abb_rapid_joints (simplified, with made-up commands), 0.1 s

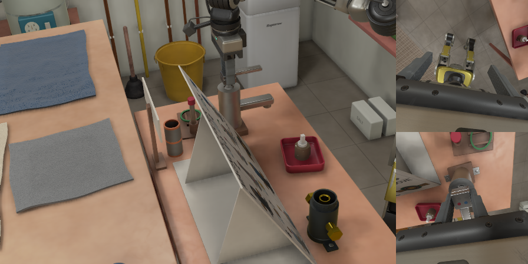R joints 45 106 -37 101 103 -97 47, 298 -526 161, 0 0 -100, -72 -69 0, 32. L joints 149 17 -97 94 -34 98 -103, 278 17 364, 0 0 -100, 0 -100 0, 110. Torso joints 377. Base. Camera 1319 50 855, -67 -45 -59, -51 86 -8
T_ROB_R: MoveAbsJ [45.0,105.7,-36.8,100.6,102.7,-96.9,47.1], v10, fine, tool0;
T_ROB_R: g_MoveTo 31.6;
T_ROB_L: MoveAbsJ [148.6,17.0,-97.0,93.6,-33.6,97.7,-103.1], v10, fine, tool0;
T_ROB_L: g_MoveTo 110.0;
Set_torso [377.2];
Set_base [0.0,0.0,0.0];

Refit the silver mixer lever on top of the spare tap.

T_ROB_R: MoveAbsJ [45.0,105.8,-37.3,100.8,102.7,-96.3,47.1], v30, fine, tool0;
T_ROB_R: g_MoveTo 21.5;
Set_base [0.0,-0.1,0.0];
